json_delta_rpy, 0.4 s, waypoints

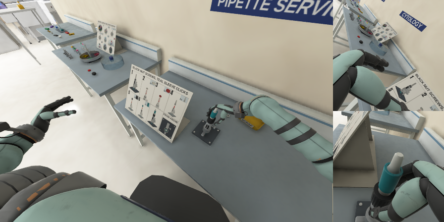R 491 -61 159, -31 35 -88, 77 64 -2, 44, tips 12 11 104, 18 67 106, 3 67 105. L 248 463 330, 86 -50 -9, -49 -87 8, 81, tips 13 10 103, 18 -89 104, 3 -89 105. Base. Camera 111 27 623, 59 24 -77, 34 -94 -3

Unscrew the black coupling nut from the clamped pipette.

{"right": {"position": {"x": -1.4, "y": 3.8, "z": 0.0}, "rotation": {"roll": 0.9, "pitch": -0.1, "yaw": -52.7}, "grip": 0.56, "thumb": {"thumb_x": 0.3, "thumb_y": -1.3, "thumb_z": 0.0}, "index": {"index_x": 0.0, "index_y": 1.0, "index_z": 0.0}, "middle": {"middle_x": 0.0, "middle_y": 0.7, "middle_z": -0.1}}, "left": {"position": {"x": 0.7, "y": 1.5, "z": -0.9}, "rotation": {"roll": 0.1, "pitch": 0.1, "yaw": 0.1}}, "base": {"forward": -0.1, "left": 0.1, "turn_left": 0.0}}
